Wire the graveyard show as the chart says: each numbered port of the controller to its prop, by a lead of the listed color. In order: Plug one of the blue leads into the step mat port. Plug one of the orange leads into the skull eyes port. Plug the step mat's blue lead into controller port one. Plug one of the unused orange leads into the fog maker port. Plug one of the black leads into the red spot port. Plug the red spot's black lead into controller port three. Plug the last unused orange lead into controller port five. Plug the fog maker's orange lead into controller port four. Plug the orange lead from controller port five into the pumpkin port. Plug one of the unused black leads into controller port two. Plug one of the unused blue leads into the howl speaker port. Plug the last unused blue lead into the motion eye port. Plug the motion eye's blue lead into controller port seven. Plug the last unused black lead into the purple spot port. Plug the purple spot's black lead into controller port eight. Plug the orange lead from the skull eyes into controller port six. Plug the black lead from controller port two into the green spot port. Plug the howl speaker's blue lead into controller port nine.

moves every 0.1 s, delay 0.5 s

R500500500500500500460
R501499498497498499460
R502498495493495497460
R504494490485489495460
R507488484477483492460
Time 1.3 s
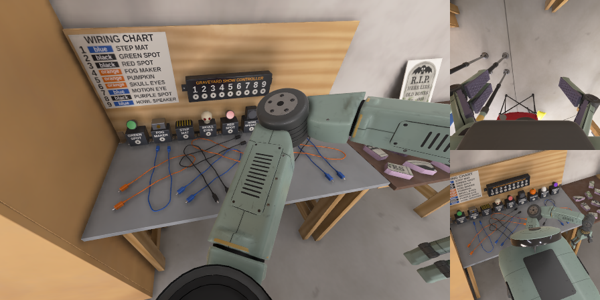C543 R601592272500600500599500515120e530549324 E491543

R510479484471477490460
R514469485466473489460
R516461492465473489460
R518454499464472490460
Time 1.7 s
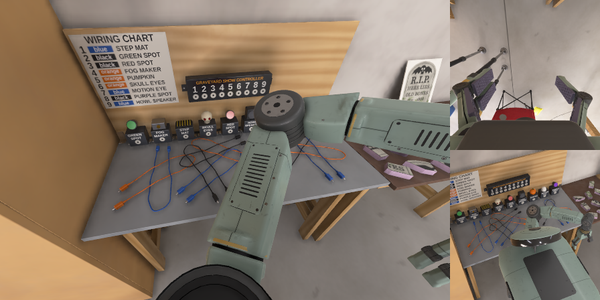C543 R602591270504599488597498523102e527552326 E491543

R518448509465471490461
R518444518465471490500
R516440529465471490500
R513440539466471490500
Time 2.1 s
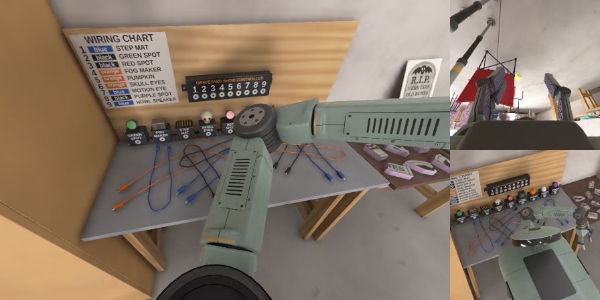C543 R608578264531582452582504558065e516564332 E491543

R508441549465471489500
R502440559464470489500e460505499
R495443567465471488500e454494496
R488448572467471488500e445477490
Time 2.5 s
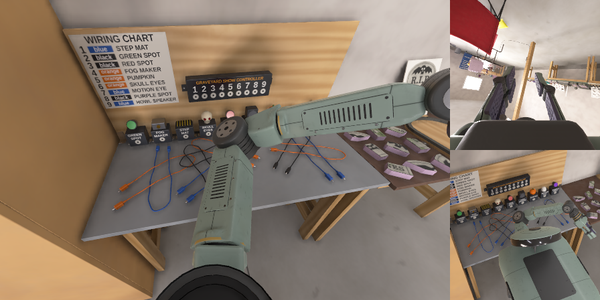C543 R616554271565546439553531579029e503573335 E491543

R484459564472476489500e447466485
R484474547480483491500e457466483
R486481540485486493500e460454477
R487485534487488494500
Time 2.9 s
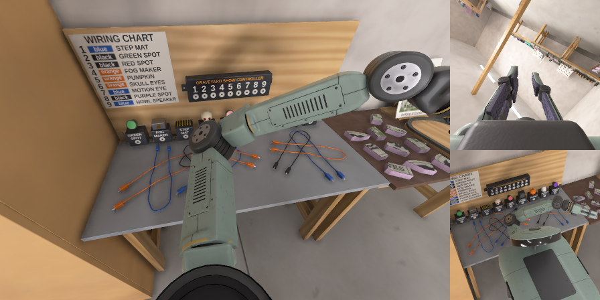C543 R617532291589511456529561574026e491575335 E491543

R488487529489490495500
R489490524491492496500
R493495515495495498500
R497499507
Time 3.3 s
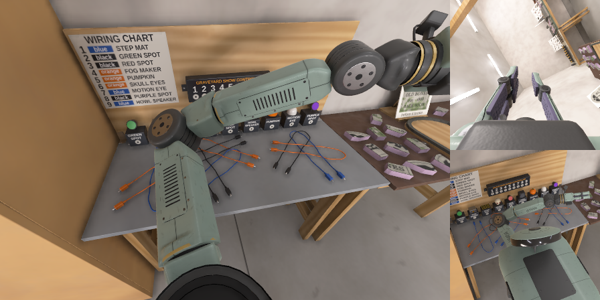C543 R611516318598485489518583553026e467559327 E491543

hold
hold
R493491504499499496500
R483481509497498491500e490505497
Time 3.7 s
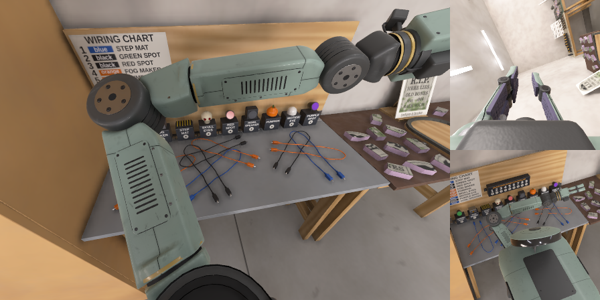C543 R606512328598479503517588544026e458538314 E491543

R466467519493496484500e482514497
R451456529489494477500e477520496
R440454539484492473500e474516491
R435458545481491472500e476513489
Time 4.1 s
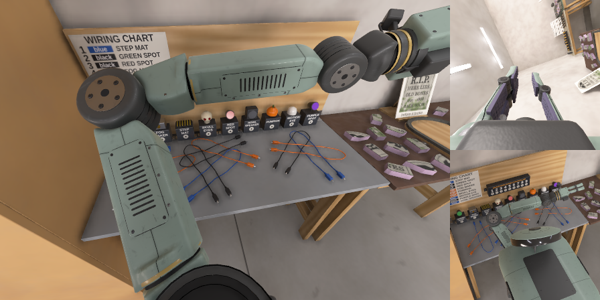C543 R605510329597477504519588543026e457537313 E491543

R428465551478489472500e477511487
R424476555477487472500e478505483
R423489555476485474500e480501481
R422500554475484475500e482509487
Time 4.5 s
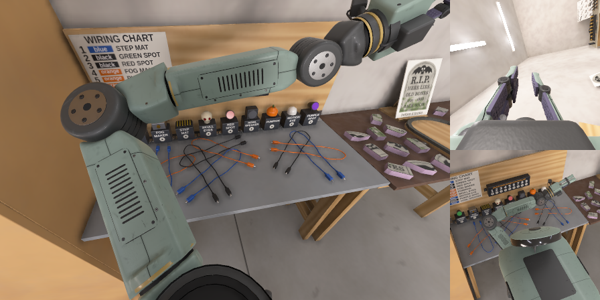C543 R586493341585451518542585532026e447543311 E491543

R422512551474483477500e484509488
R423524547473482478500e485502484
R423536541471481479500e485497480
R425546534470481481500e486496480
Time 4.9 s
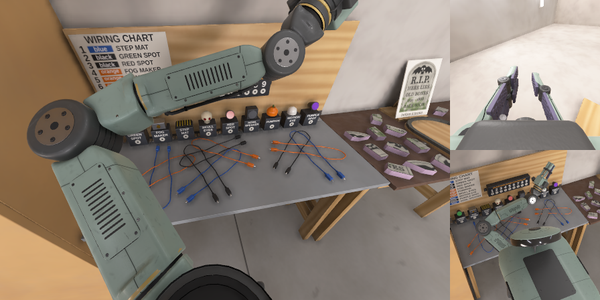C543 R554482364555434551570570516026e437546304 E491543

R427556525469481482500e487497480
R432564516467481483500e488499482
R439571503466482485500e489500483
R445576492464483486500e489502484
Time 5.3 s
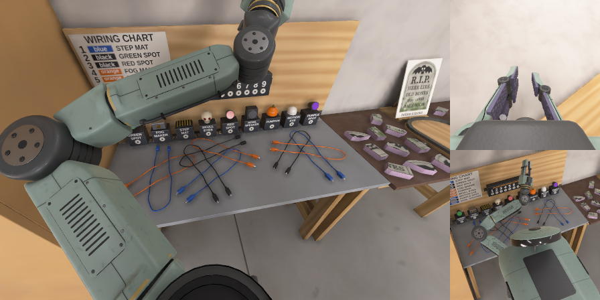C543 R520492384517450585586550512026e430548297 E491543

R454578479463485486500e491502485
R461579468461486487500e491505487
R470577454459488488500e492502485
R479574442458490487500e492500483
